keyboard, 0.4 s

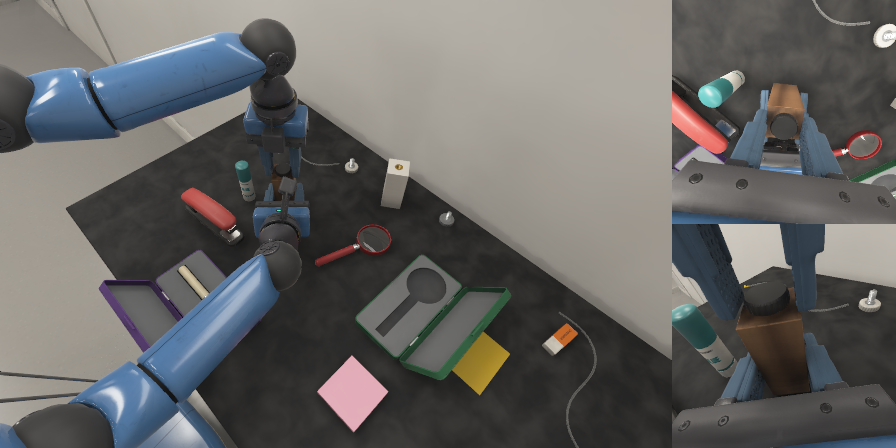R -84 582 488, -4 34 94, 100 0 4, 44. L -83 506 483, 0 100 0, 100 0 -7, 38. Base. Camera 619, 2 82 58, 100 -3 0

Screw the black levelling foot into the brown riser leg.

R> x9 L> q49
